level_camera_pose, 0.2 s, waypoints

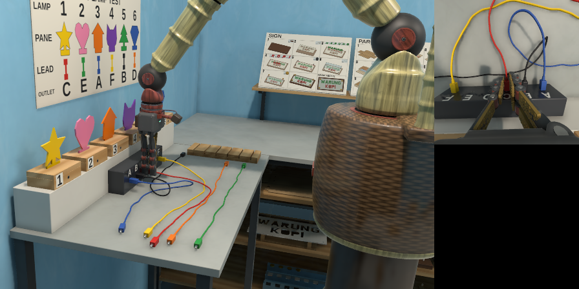R -179 425 1206, 0 100 1, -23 1 -97, 12. Base. Camera 471, 2 27 96, 100 -6 0
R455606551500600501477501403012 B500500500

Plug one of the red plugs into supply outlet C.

R453606552499600501476501403000
